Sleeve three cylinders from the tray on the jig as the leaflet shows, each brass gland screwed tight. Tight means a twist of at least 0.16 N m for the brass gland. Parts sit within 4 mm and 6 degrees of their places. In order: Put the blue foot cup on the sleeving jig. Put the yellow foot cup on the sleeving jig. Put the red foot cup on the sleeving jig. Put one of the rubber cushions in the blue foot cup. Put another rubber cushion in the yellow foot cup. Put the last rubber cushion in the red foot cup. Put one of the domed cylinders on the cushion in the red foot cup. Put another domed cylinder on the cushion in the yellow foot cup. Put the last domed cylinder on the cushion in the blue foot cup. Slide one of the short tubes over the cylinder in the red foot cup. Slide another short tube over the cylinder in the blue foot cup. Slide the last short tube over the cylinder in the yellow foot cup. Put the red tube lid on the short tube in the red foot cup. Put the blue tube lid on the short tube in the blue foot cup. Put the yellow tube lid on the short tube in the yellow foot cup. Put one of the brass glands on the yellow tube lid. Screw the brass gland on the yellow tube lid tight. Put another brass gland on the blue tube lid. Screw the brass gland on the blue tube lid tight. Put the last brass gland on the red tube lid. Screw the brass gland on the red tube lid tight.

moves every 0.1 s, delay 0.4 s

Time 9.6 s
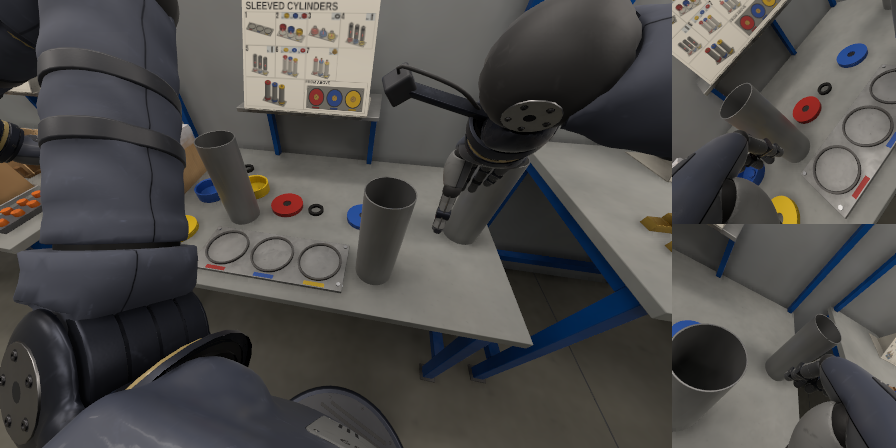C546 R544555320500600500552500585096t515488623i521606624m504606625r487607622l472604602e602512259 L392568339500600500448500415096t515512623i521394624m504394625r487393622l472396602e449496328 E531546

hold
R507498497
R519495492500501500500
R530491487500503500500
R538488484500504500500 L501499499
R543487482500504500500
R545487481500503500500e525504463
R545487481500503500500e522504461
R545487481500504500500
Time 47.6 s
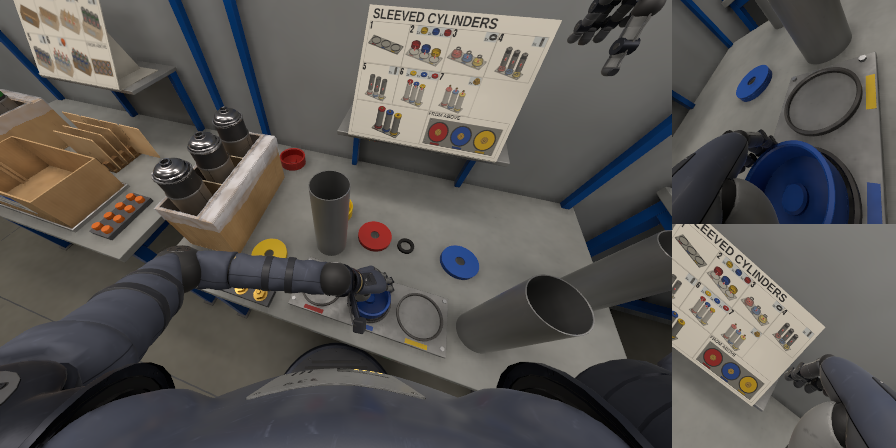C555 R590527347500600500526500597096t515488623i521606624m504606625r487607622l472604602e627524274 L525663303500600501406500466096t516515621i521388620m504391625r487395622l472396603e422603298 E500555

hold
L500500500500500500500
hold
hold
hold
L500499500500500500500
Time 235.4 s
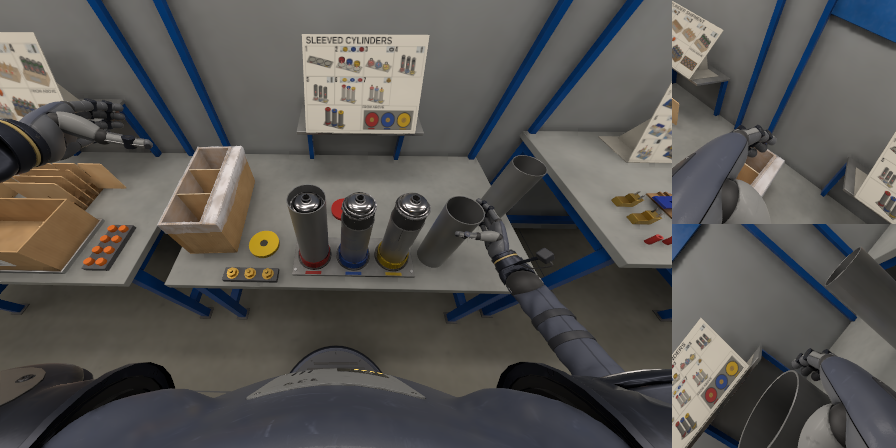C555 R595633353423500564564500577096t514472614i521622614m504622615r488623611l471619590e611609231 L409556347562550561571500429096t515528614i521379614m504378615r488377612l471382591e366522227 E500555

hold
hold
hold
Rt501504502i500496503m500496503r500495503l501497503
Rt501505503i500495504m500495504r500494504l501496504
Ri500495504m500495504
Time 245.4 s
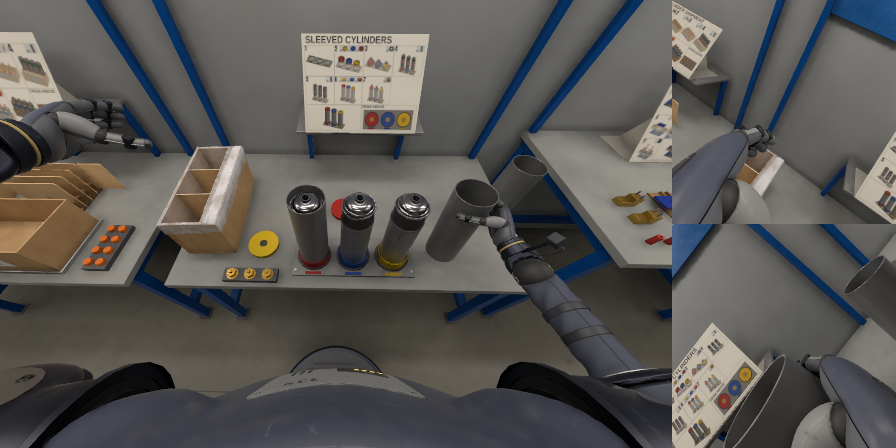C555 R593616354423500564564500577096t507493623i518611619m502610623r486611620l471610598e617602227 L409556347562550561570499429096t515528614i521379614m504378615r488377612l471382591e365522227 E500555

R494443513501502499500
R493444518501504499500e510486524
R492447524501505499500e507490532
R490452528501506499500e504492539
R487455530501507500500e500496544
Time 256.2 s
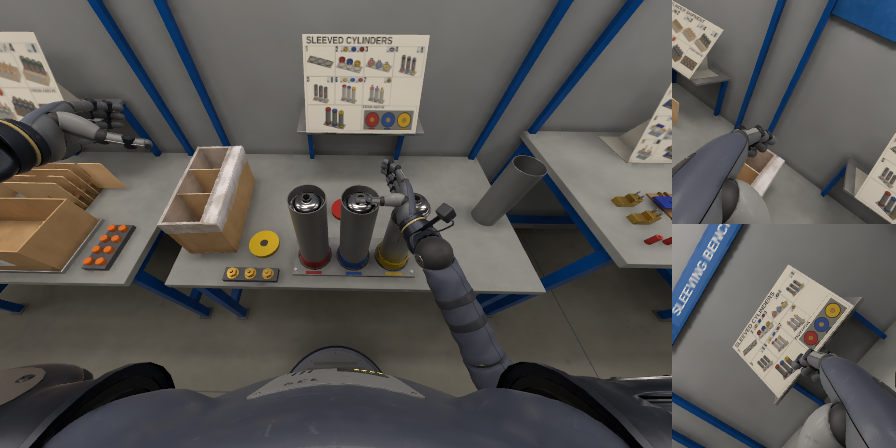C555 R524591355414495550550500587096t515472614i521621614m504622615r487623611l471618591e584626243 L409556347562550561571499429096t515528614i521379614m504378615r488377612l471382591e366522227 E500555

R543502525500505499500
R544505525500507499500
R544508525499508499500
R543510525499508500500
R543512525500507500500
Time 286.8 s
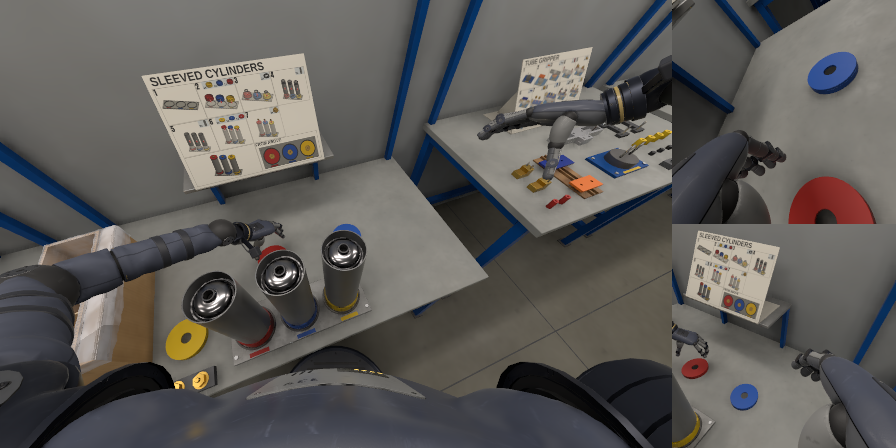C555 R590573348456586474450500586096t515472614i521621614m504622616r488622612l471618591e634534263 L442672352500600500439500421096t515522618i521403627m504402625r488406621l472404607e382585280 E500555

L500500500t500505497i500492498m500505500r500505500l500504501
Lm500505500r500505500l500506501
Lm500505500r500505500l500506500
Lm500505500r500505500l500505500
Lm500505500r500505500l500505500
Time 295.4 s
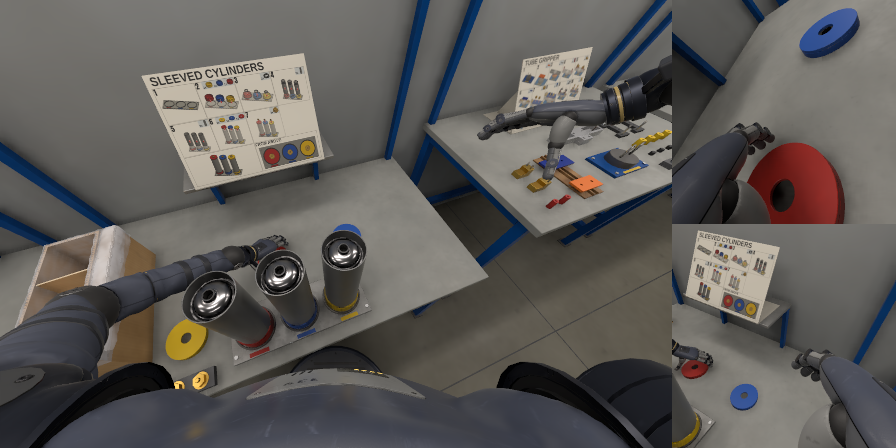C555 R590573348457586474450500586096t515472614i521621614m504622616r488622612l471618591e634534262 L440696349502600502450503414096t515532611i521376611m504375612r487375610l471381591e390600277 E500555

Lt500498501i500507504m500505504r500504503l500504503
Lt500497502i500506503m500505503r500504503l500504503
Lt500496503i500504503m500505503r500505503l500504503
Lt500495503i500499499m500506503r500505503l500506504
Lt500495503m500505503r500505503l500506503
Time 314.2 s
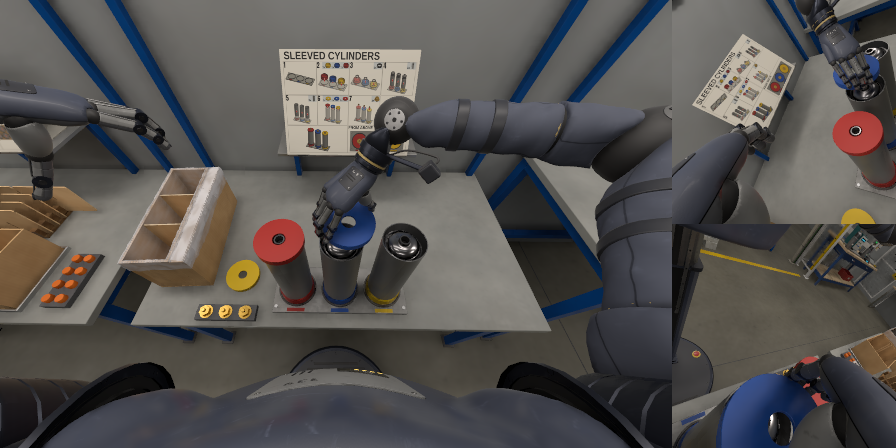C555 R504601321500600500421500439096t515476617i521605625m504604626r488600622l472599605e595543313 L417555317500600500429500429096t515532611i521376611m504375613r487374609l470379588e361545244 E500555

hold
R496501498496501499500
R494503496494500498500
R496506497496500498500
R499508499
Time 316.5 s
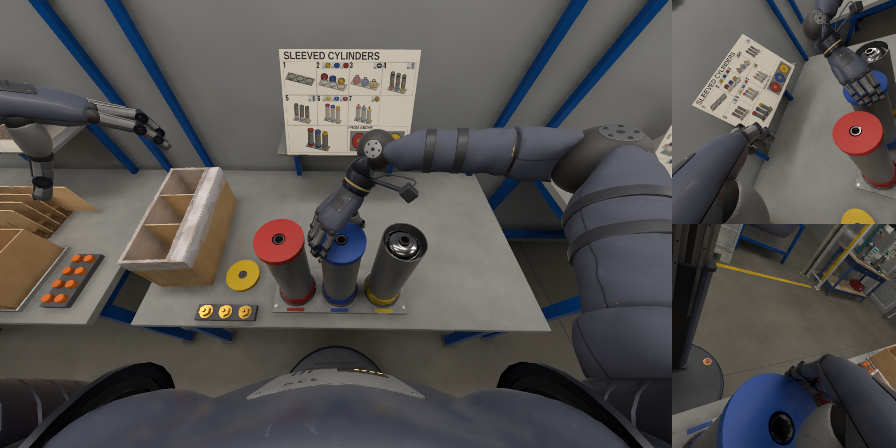C555 R502612320502600494423498436096t513474615i521607623m504607625r488603622l472601604e590549315 L417555317500600500429500429096t515532611i521376611m504375613r487374609l470379588e361545244 E500555

Rt501501501m500507494r500509493
R500499499 L501500501
R500490499500500499500r500503499l499504496 L506503506
R502479501501501498500 L511508513500499500500
R510471504501505499500 L516519520
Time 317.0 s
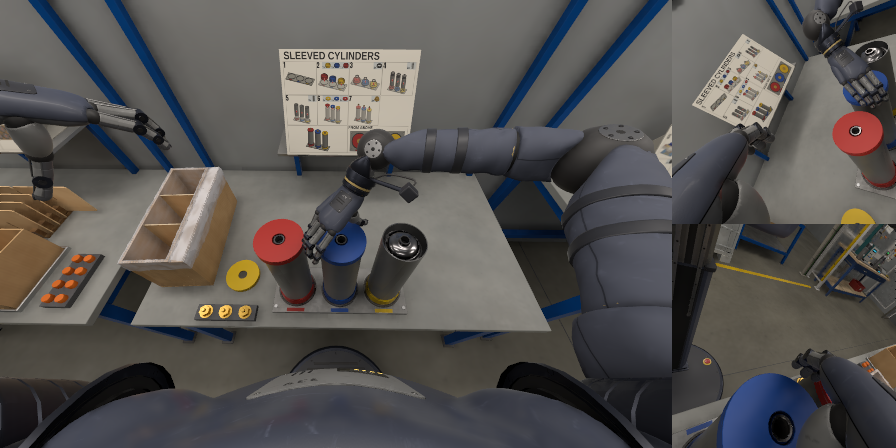C555 R502612320502600494423498436096t515466610i521623613m504621615r488622611l472614595e590549315 L417555317500600500429500429096t515532611i521376611m504375613r487374609l470379588e361545244 E500555

R520467506501509500500l499504496 L518531526500499500500
R531467509501514500500 L515538529501498500500
R538468512500518500500l499504496 L510540530501497500500e503505517
R539468512500519500500l499504496 L505542531501496500500e503505516
R538468512500518500500 L501543532501495500500e503508516
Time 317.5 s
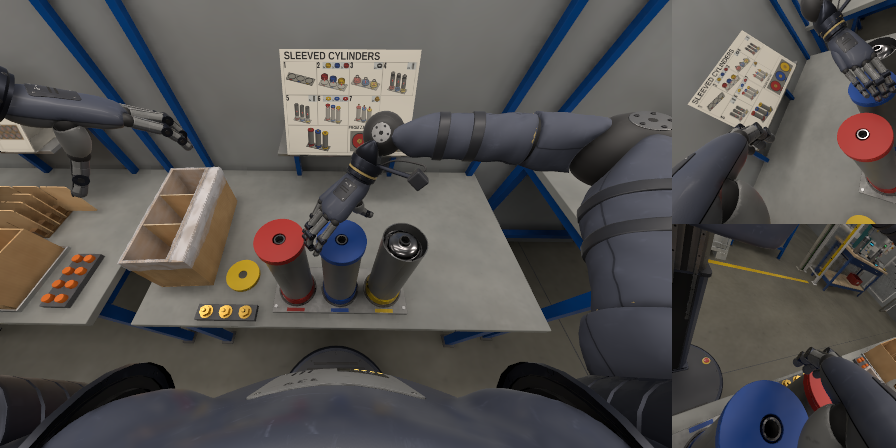C555 R505602321503600495420500440096t515468611i521624612m504625612r488626609l472616593e593545314 L423562324500600500430500429096t515532611i521376611m504375613r487374609l470379588e362546250 E500555

R538469512500518500500 L498543531501495500500e504510516
R539468512501519500500 L496542531501494500500e506511518
R539468512501519500500 L496544529501494500500e506511517
R539469512500519499500 L496546525501494500500
R539469512500519499500 L495548520501493501500
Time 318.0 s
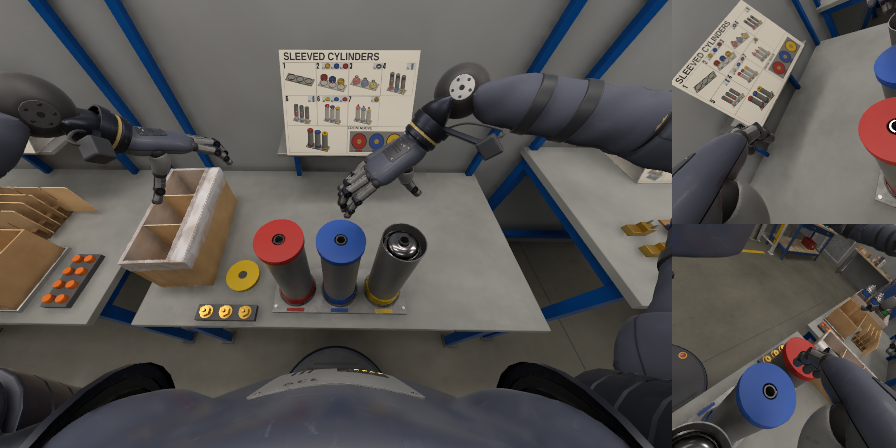C555 R528583328501600496403499474096t515468611i521624612m504625612r488626609l470621588e615535296 L426587343500600500436500423096t515532611i521376611m504375613r487374609l470379588e364551262 E500555

R538468513501518500500 L493551514500492501500
R538468513501518500500 L492552507501492500500
R539469512500519499500 L492552500501492500500
R539469511500519499500 L492551494501491500500
R538468512501518499500 L493551488501491500500
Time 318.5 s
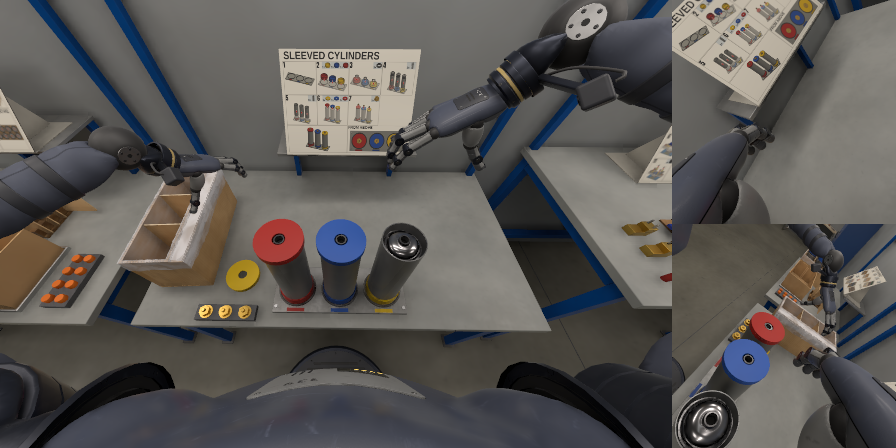C555 R547567334499600497400500507096t515468611i521624612m504625612r488626609l470621588e625532282 L424610355500600499445500417096t515532611i521376611m504375613r487374609l470379588e366557268 E500555

R539468512501518499500e503491488 L493549483500492500500
R538469512501519499500 L492548480500492500500
R537470512501518499500 L492548479501492500500
R535471511500517499500 L493547477500492500500
R529476509500514499500 L493547478500492500500e503517493
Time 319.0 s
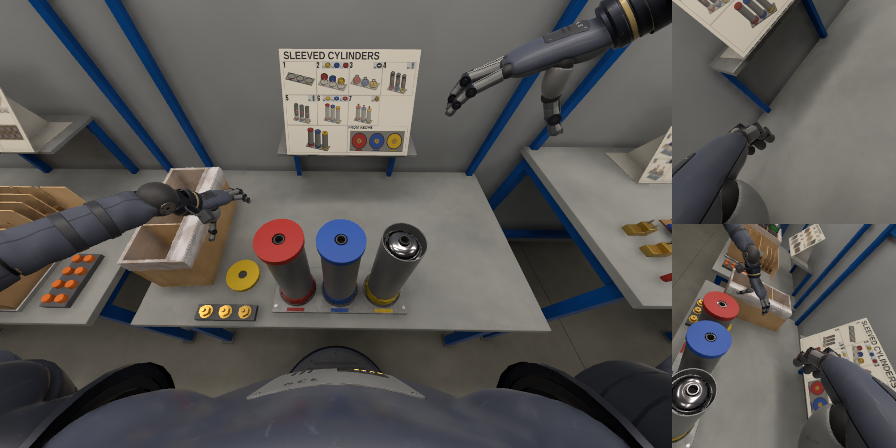C555 R571547342499600499411500545096t515468611i521624612m504625612r488626609l470621588e630529271 L420642351500600500460500408096t515532611i521376611m504375613r487374609l470379588e367566267 E500555

R522483508500511499500 L492547479500492501500
R512491505500506499500 L493546480500493501500
L494544482501493500500
L496538488501495500500
L498530495500497500500
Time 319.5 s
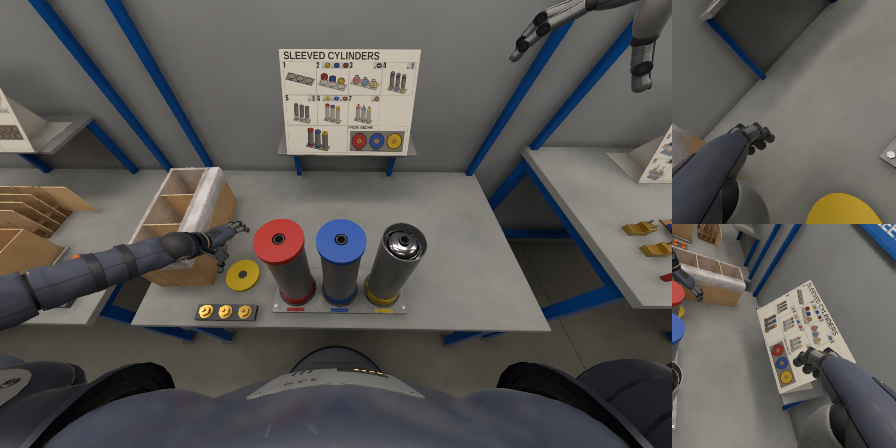C555 R588534347499600499427500568096t515468611i521624612m504625612r488626609l470621588e630526269 L416666341500600500473500404096t515532611i521376611m504375613r487374609l470379588e368573263 E500555

L500516499500498500500
hold
L500500500
hold
L500501500
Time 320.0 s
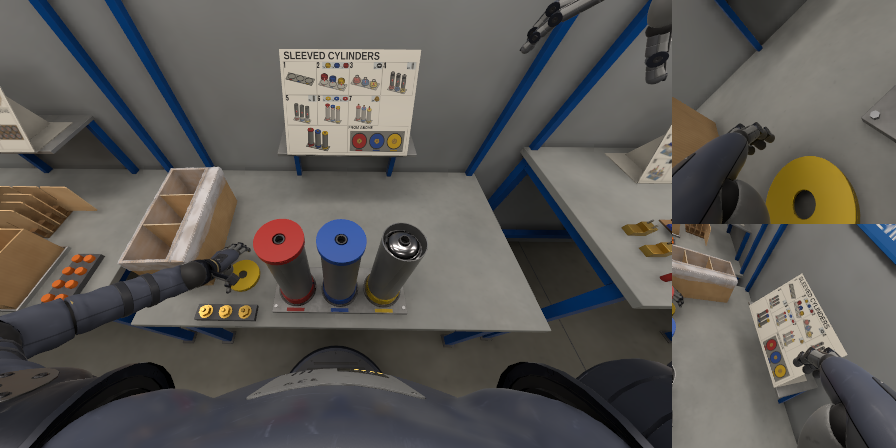C555 R590532348500600499429500570096t515468611i521624612m504625612r488626609l470621588e630525269 L414686334501600500482500402096t515532611i521376611m504375613r487374609l470379588e373586259 E500555

L500507499502500500500
L500515498503500500500
L500517498
L500515500
L499513500
L500511500
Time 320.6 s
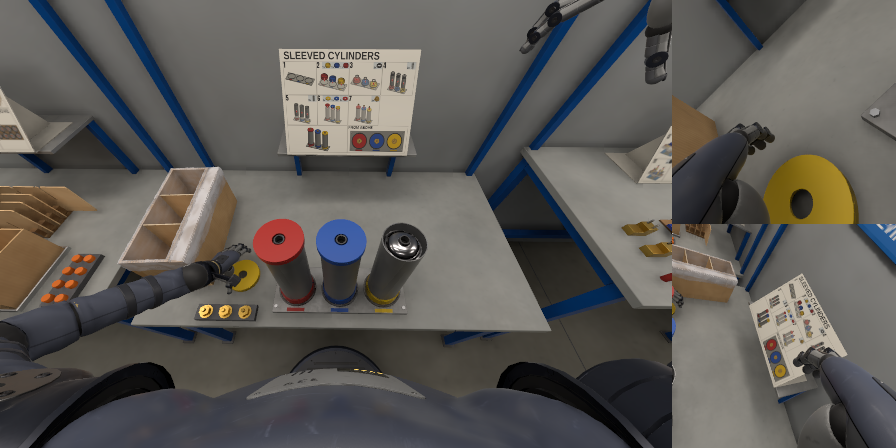C555 R590532348500600499429500570096t515468611i521624612m504625612r488626609l470621588e630525269 L414689334501600502483502402096t515532611i521376611m504375613r487374609l470379588e375591258 E500555

L500506500
hold
hold
Lt500496503i500503503m500504504r500504503l501504504
Lt500495504m500505504r500505504l501505505
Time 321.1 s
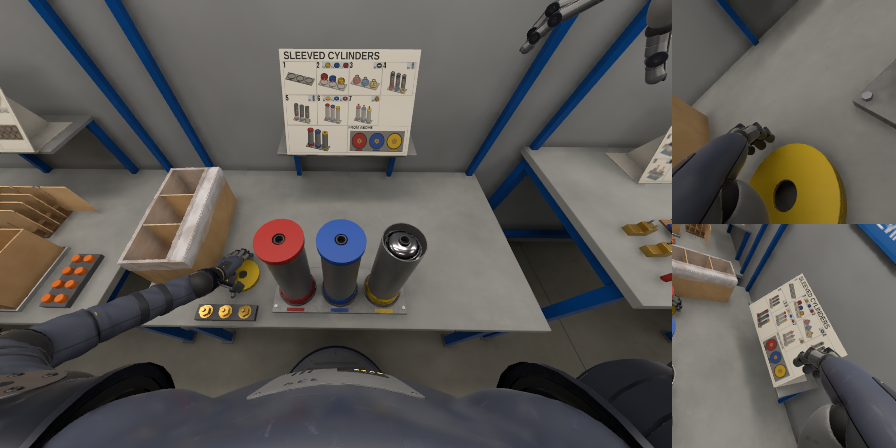C555 R590533348500600499429500570096t515468611i521624612m504625612r488626609l470621588e630525269 L414696333501600503483503402096t515532611i521376611m504375613r487374609l470379588e378595257 E500555

Lt500495503i500504503m500505504r500505504
Li500505504m500506504r500505504l501504504
Lt500498501i500505504m500505504r500505504l500504504
Li500505503m500505503r500505504l500504504
Lt500497502i500506504m500506503r500506504l500505504
Lt500496502i500506503m500506503r500507504l500505504
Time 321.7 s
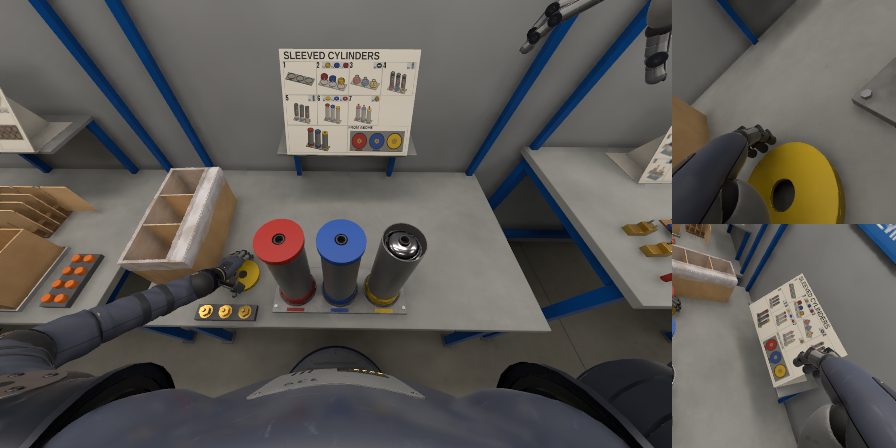C555 R590533348500600499429500570096t515468611i521624612m504625612r488626609l470621588e630525269 L414696333500600503483503402096t515527614i521379614m504380617r487379613l471383593e378595257 E500555

Lt500496502i500505503m500505503r500507503l500504503
Lt500496502i500505503m500505502r500506503l500505504
Lt500498502i500499500m499500500
Lt500496502i500502500m500501500
Lt500492503i499505501m500502500
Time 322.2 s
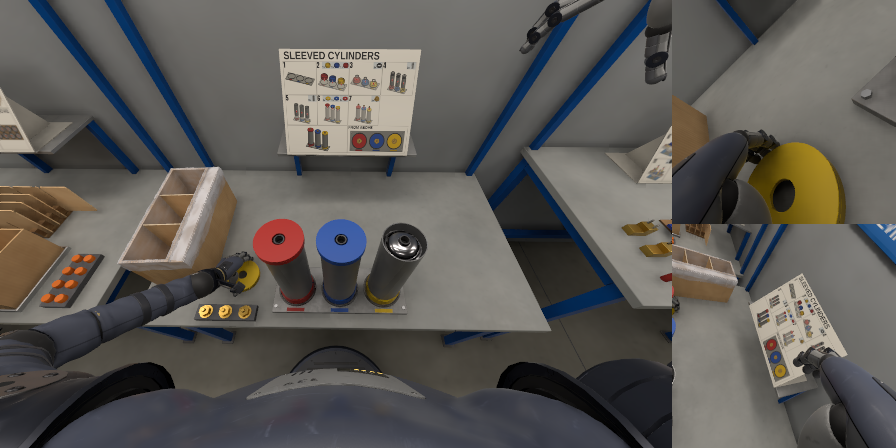C555 R590533348500600499429500570096t515468611i521624612m504625612r488626609l470621588e630525269 L414696333500600503483503402096t515522617i521388620m504389622r487388619l472391599e378595257 E500555

Lt500489503i499507502m500505501
hold
Lt499490503i500510504m500508502r500503501l500502501
Lt499491502m501509502
hold
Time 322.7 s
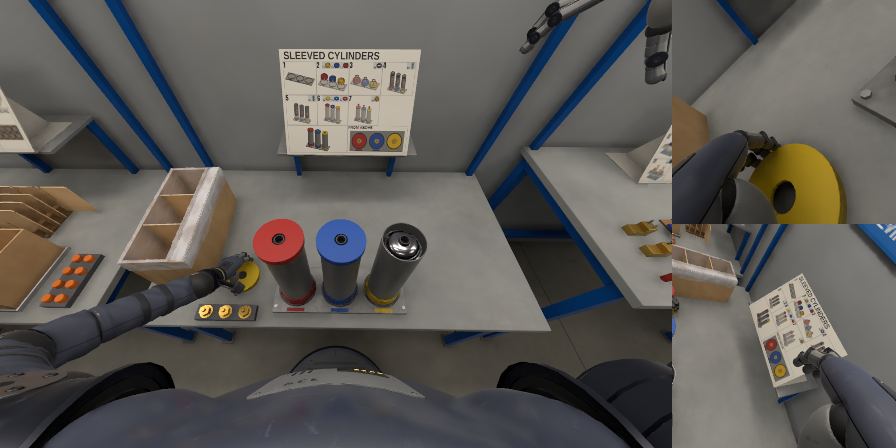C555 R590532348500600500429500570096t515468611i521624612m504625612r488626609l470621588e630525269 L414696333500600503483503402096t515519619i521388621m504389623r487393622l472395602e378595258 E500555

Lt498491502
L500499500
L500491500499500500500
L500480501498500500500
L500467501498501500500
L501459500t497491502i499509503m501510502r501504501l500501501e483468503
L503453504500502500500e484467503
L505450509e487469503
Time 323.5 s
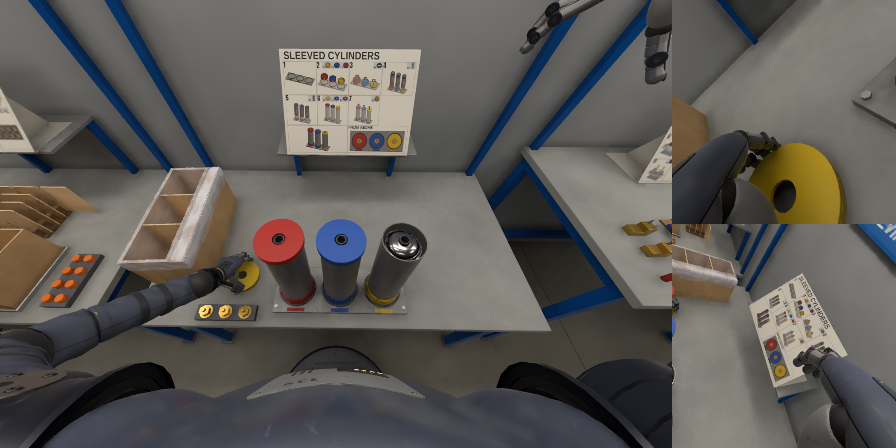C555 R590533348500600499429500570096t515468611i521624612m504625612r488626609l470621588e630525269 L414693333500600501483502401096t516517620i522388621m504389623r487393622l472397603e376591258 E500555

L508449513500501500500
L511450516500501500500
L513452518499502500500
L513452520
L514453521500501500500t498492502i498508503r501504501
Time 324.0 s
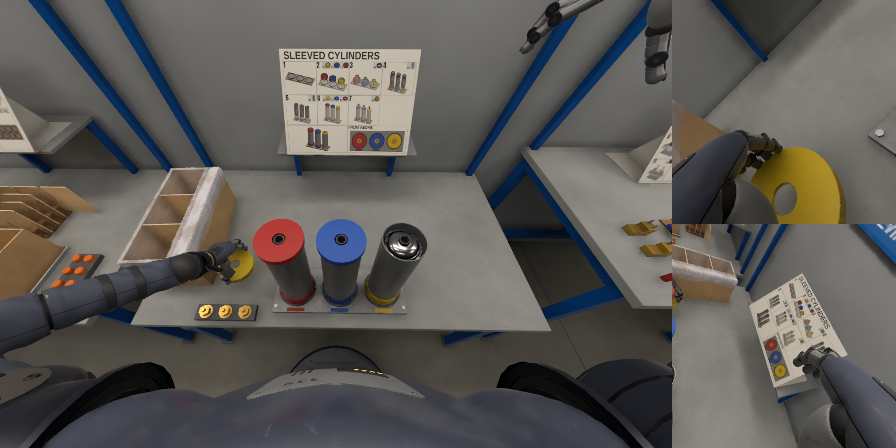C555 R590532348500600499429500570096t515468611i521624612m504625612r488626609l470621588e630525269 L415669336500600501481501402096t515517621i522391622m504390624r487393622l472398604e368575260 E500555

L514453522
L515453522500501500500
L515453520500502500500
L516453518500502500500
L517452514500502500500e505490518
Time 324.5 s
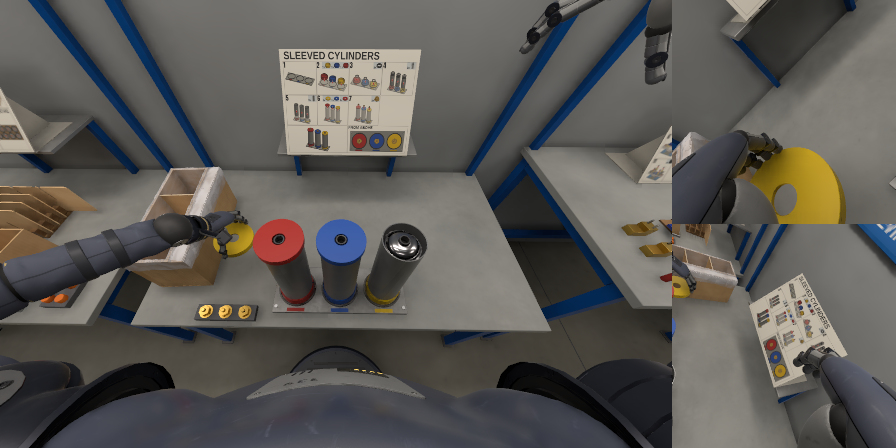C555 R590533348500600499429500570096t515468611i521624612m504625612r488626609l470621588e630525269 L423642347500600500478500402096t515517621i522391622m504390624r487393622l472398604e368568265 E500555

L517451508500502500500e504487516
L519451502500503500500
L520454490500504500500
L520459478500504500500
L519467467500504500500
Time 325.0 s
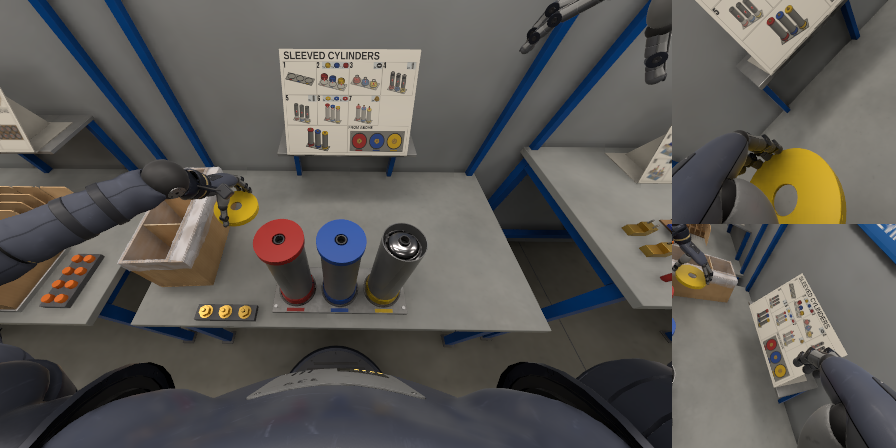C555 R590532348500600499429500570096t515468611i521624612m504625612r488626609l470621588e630525269 L431616356500600500475500403096t515517621i522391623m504390624r487394622l472398604e370563274 E500555

L520475460500505500500i498507502m501509502r501505501
L525483458500505500500
L533490462499505500500
L541498471499504499500
L547506480500504499500e522508534
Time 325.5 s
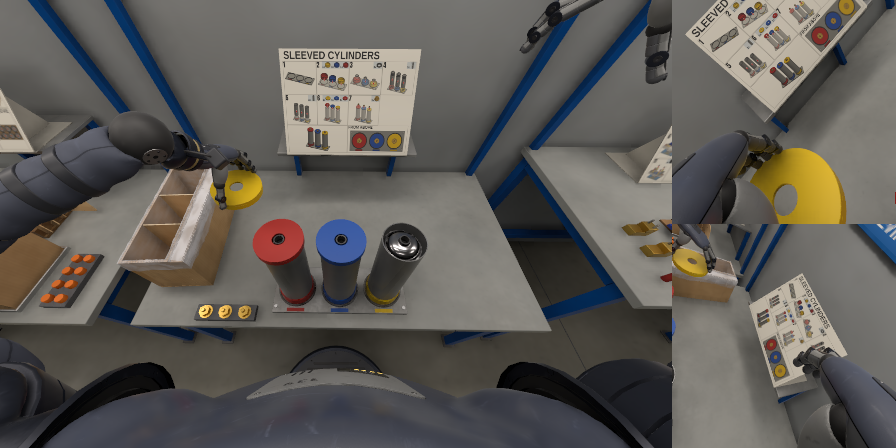C555 R590532348500600499429500570096t515468611i521624612m504625612r488626609l470621588e630525269 L442594345500600501468501405096t515517621i522391623m504390624r487394622l472398604e369558275 E500555

L548512487500503500500e529511540
L545514491499502500500e534512540
L535516494499502500500
L523515496500502500500
L511510497
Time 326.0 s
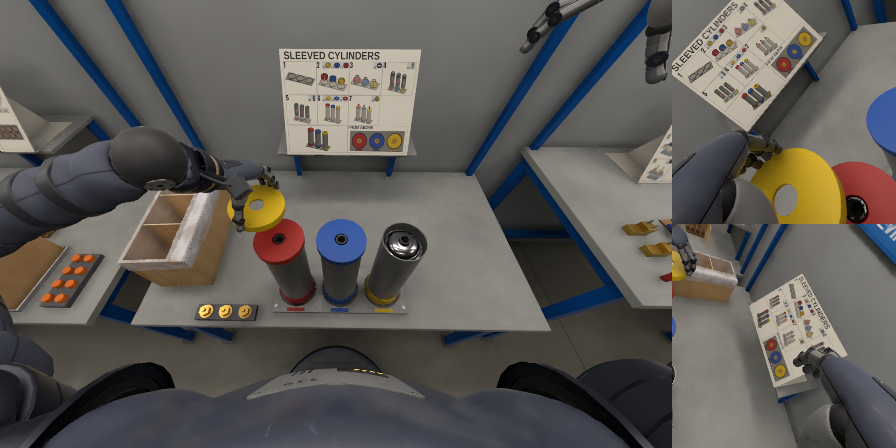C555 R590533348500600500429500570096t515468611i521624612m504625612r488626609l470621588e630525269 L464592329500600501460501408096t515517621i521391623m504390624r487394622l472398604e378561289 E500555

hold
hold
hold
L513496500500504500500
L526493499500509499500
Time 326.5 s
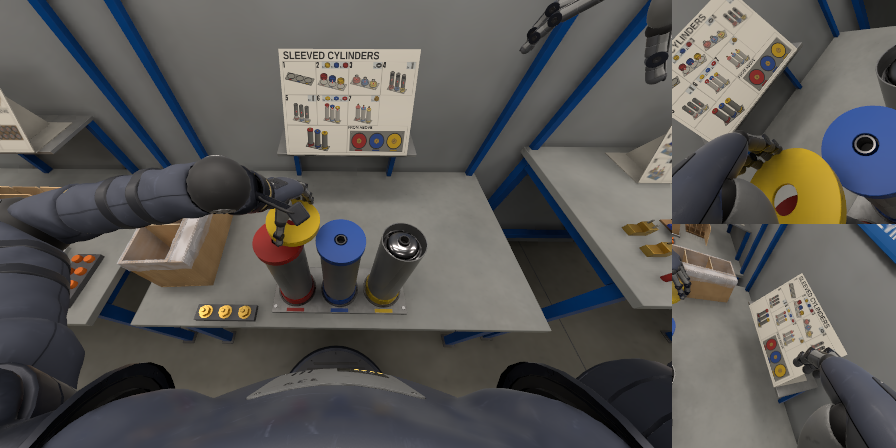C555 R590533348500600499429500570096t515468611i521624612m504625612r488626609l470621588e630525269 L477599326500600500458500409096t516517621i521391623m504390624r487394622l472398604e387566298 E500555

L537492497500513500500
L544492495500515500500
L548495494500516500500
L549498492500517500500e539500522
L549502491500517499500e538499519
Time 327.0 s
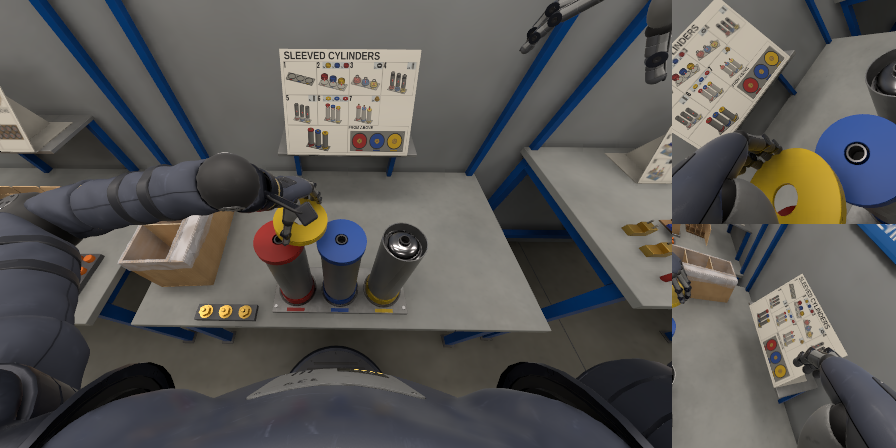C555 R590532348500600500429500570096t515468611i521624612m504625612r488626609l470621588e630525269 L485597326500600500450500414096t516517621i521391623m504390624r487394622l472398604e395566304 E500555

L548505491500517499500
L548507493500517500500
L548509494501517499500
L546510497501516499500
L542511499500515499500
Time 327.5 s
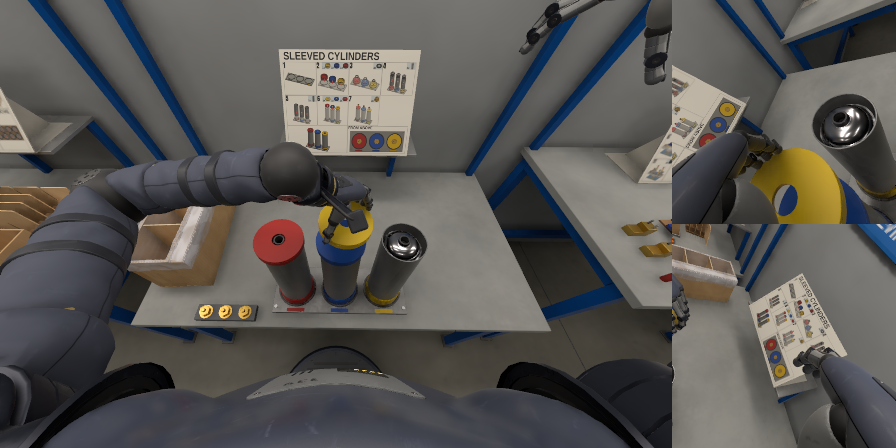C555 R590533348500600499429500570096t515468611i521624612m504625612r488626609l470621588e630525269 L509596323500600500427500431096t516517621i521391623m504390624r487394622l472398604e412566314 E500555

L533512500500512499500
L521513500500509499500
L509508500500505499500
L502502500
hold
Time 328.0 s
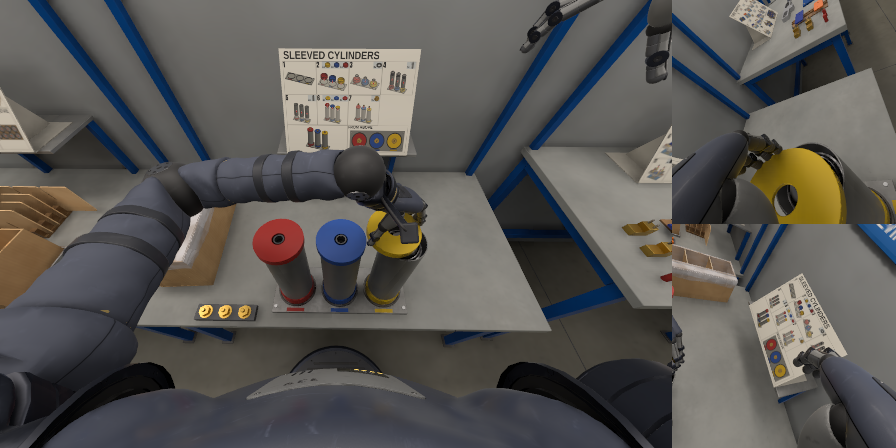C555 R590532348500600500429500570096t515468611i521624612m504625612r488626609l470621588e629525269 L537602320500600500408500460096t516517621i521391623m504390624r487394622l472398604e437569319 E500555

hold
L500501501500500498500
L501503503499500497500
L500505502
L500506500
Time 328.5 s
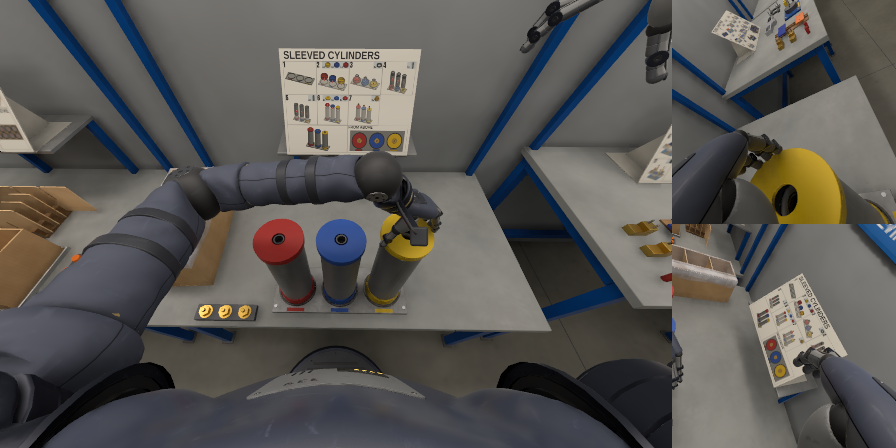C555 R590532348500600499429500570096t515468611i521624612m504625612r488626609l470621588e630525269 L541605320501600500406501466096t516517621i521391623m504390624r487394622l472398604e439570319 E500555

L500507500
L500507500
L500507500
L499507500
L500507500
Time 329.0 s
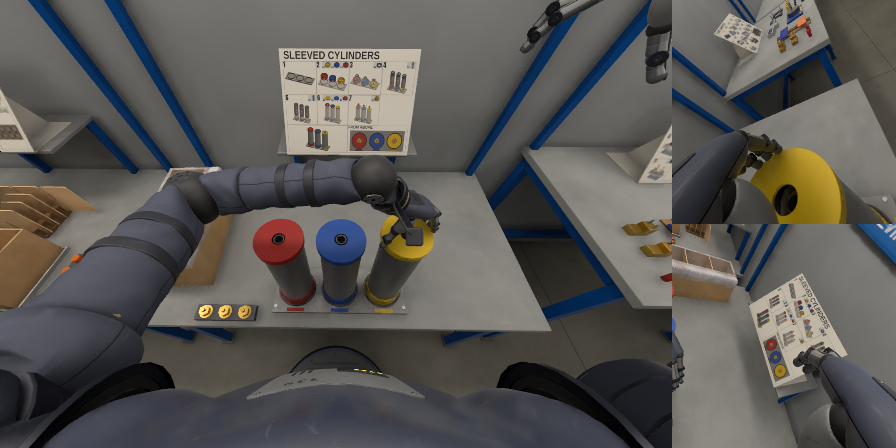C555 R590532348500600499429500570096t515468611i521624612m504625612r488626609l470621588e630525269 L542607321503600499406503466096t516517621i521391623m504390624r487394622l472398604e438573318 E500555

L500506500
L500505500
L500505501
L499505501t496491502i499506502m502509502r500505501
hold
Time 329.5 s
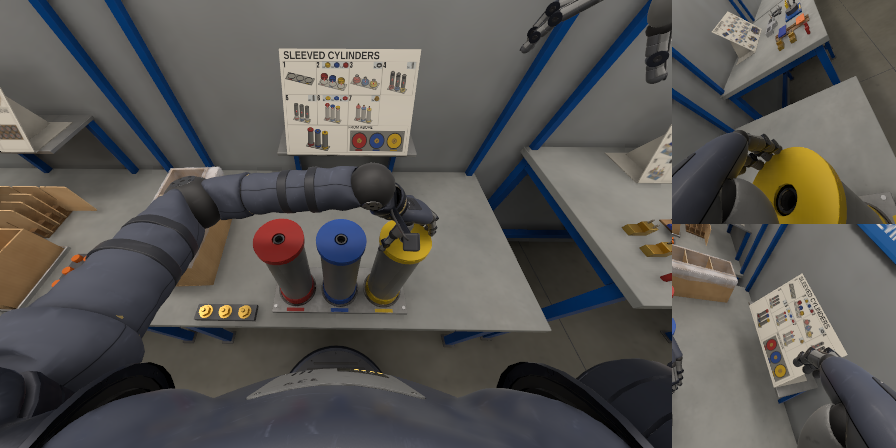C555 R590532348500600500429500570096t515468611i521624612m504625612r488626609l470621588e630525269 L541610321503600499406503466096t516517621i521391623m504391625r488394622l472398604e437575318 E500555

hold
L500500501500500500500
hold
hold
hold
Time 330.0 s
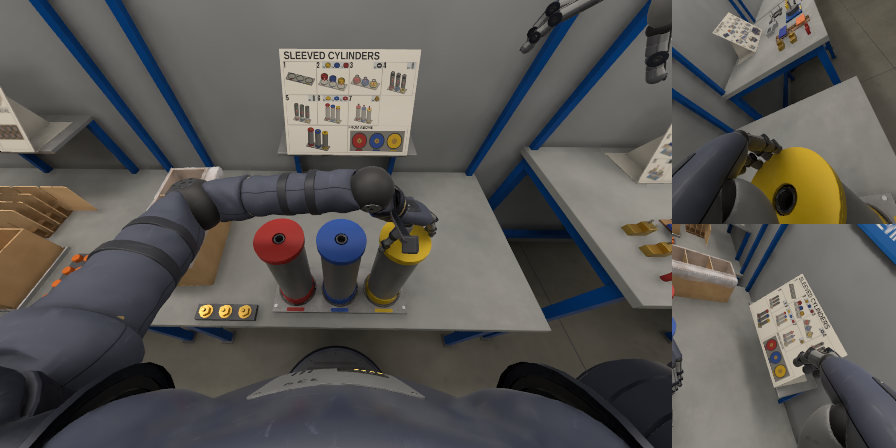C555 R590532348500600500429500570096t515468611i521624612m504625612r488626609l470621588e630525269 L542611321504600499406503466096t516517621i521391622m505391625r488394622l472398604e437576318 E500555

L500500500
hold
hold
hold
L500500500
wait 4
Lt498495501i500503501m501505501r500503501
Lt500499500i500501500m500501500r500501500
Lt500501499i500499499m500499499r500499500l500499499
Lt500503498i500497498m500497498r500497499l500498499
Lt499503498i500496498m500496498r500496498l500496498
Lt499505497i499493496m500492495r500491495l500491494
Lt500510494i499486490m500487490r500483489l499483486
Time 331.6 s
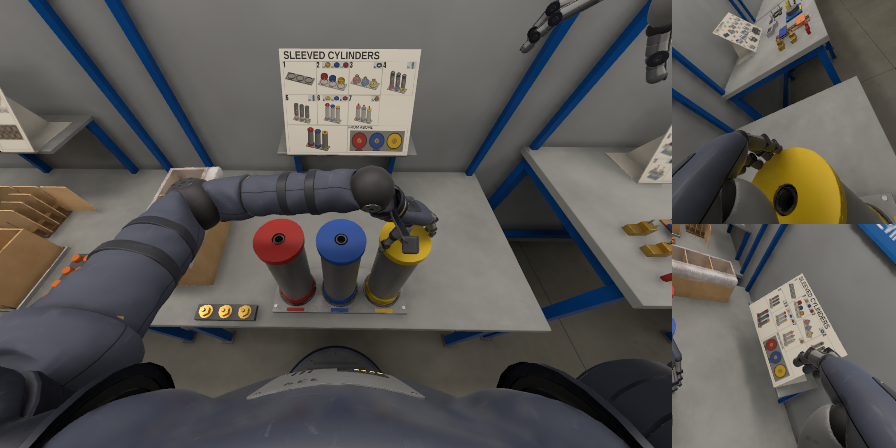C555 R590532348500600500429500570096t515468611i521624612m504625612r488626609l470621588e630525269 L542611321504600499406503466096t516518621i522391622m505390625r488394622l472398604e437575318 E500555

Lt501510493i499489491m500490491
Lt498507495i500493494m500493493r500491493
Lt499503497r500497497
L500495500499500501500m500499499
L500485500499500503500l499496496
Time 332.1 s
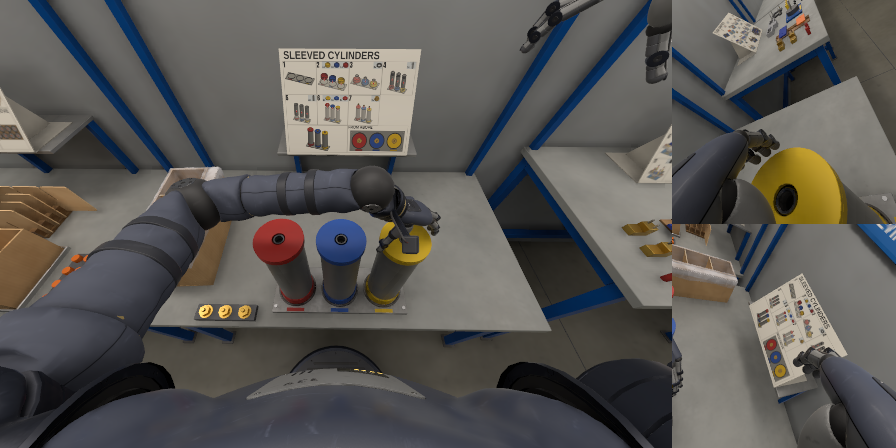C555 R590532348500600499429500570096t515468611i521624612m504625612r488626609l470621588e630525269 L542611321504600499406503466096t516525617i521382617m504381619r487384616l473391599e437576318 E500555

L500473501499499503500
L500462501499497502500
L491460501500494501500
L472467501500492500500
L455478502500491500500
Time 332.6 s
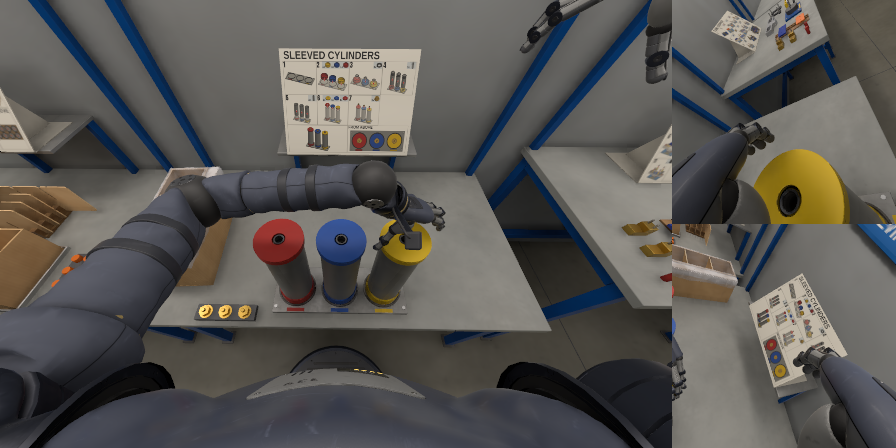C555 R590532348500600499429500570096t515468611i521624612m504625612r488626609l470621588e630525269 L542606321501600498406501466096t515532611i521375611m504375612r487374609l471381591e439571319 E500555

L446489503500491500500
L444496504500492500500e449497488
L444500504499492501500
L445502503499491501500
L445503503500491501500
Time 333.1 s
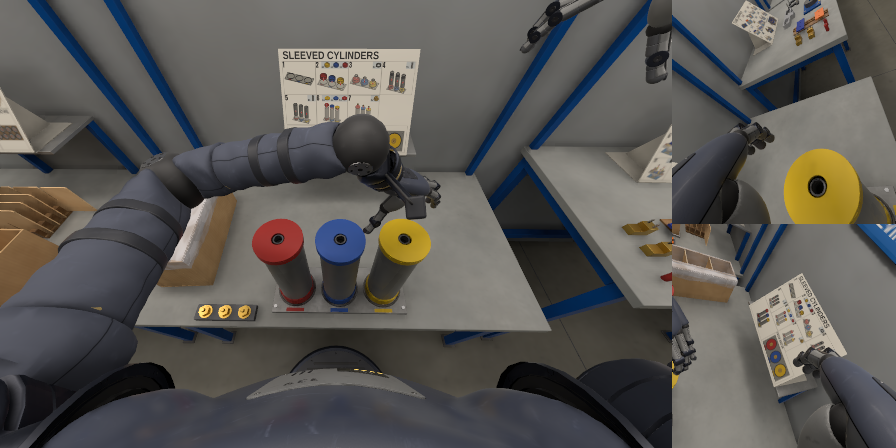C555 R590532348500600499429500570096t515468611i521624612m504625612r488626609l470621588e629525269 L527590322501600499412500453096t515532611i521375611m504375612r487374609l471379588e425564319 E500555

L445504504500490501500
L444504504500489501500
L444505505500489501500
L445505505500488500500
L446505505500487500500e460491454
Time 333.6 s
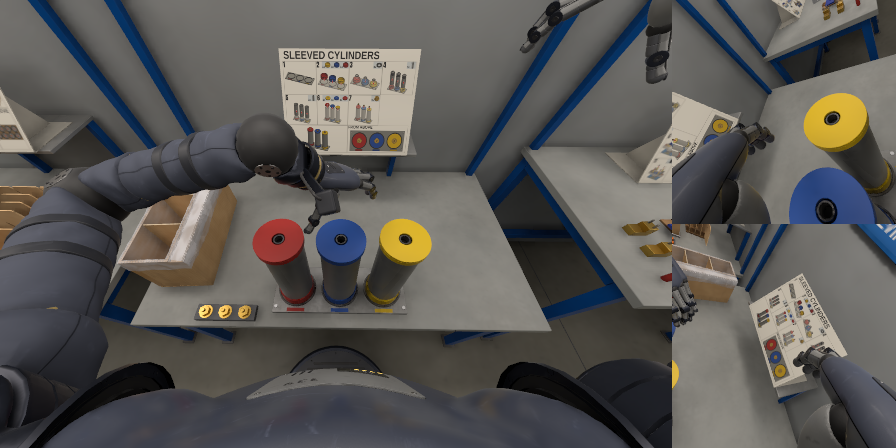C555 R590532348500600499429500570096t515468611i521624612m504625612r488626609l470621588e629525269 L500590324501600499420500440096t515532611i521375611m504375612r487374609l471379588e402564309 E500555

L446505505500487501500
L446505504499487501500
L446506504499487501500
L445507503500486501500
L445507500501486500500
